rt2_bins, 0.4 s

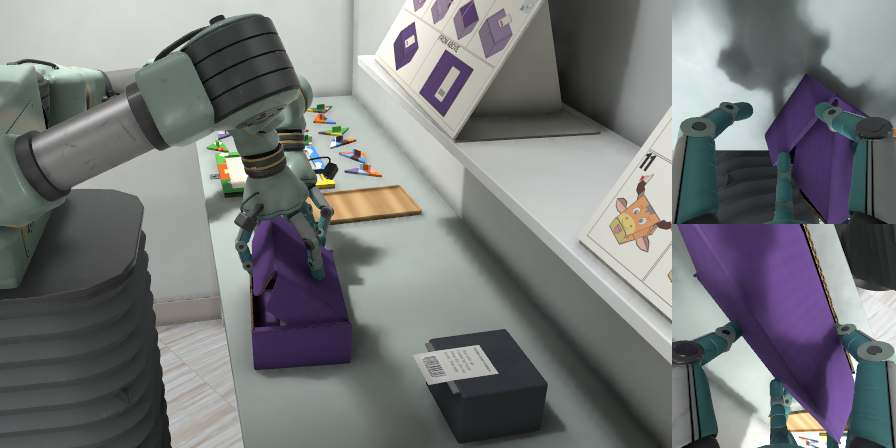R 444 14 863, 22 -1 -97, -48 87 -12, 95, tips 0 -59 146, 48 28 147, -50 17 146. L 455 137 829, -1 -39 -92, 86 -47 19, 80, tips 0 48 147, 41 -24 147, -42 -24 146. Base. Camera 351 -920 1386, 15 88 -44, 99 -16 1

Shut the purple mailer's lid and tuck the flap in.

0 127 128 147 128 160 128 121 128 127 128 129 129 128 127 128 128 129 128 128 128 128 128 112 128 128 128 128 128 128 128 128 128 128 128 128
